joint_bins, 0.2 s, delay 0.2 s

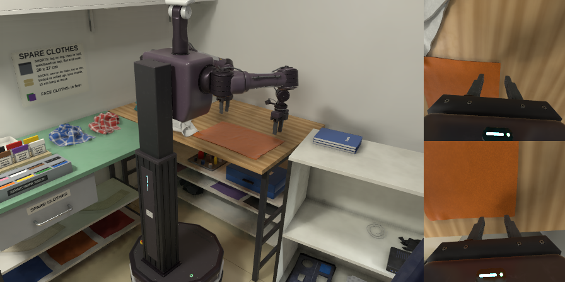R joints 91 34 -109 72 -75 8 39, 555 -235 879, -6 0 -100, 100 1 -6, 44. L joints 95 19 -118 63 -70 18 47, 587 167 885, -5 0 -100, 100 3 -5, 47. Torso joints 749. Base. Camera -1022 -1108 1661, 69 58 -43, 66 -76 2

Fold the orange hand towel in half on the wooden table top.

125 118 119 110 136 135 122 102 121 124 125 119 133 128 125 108 135 128 128 128
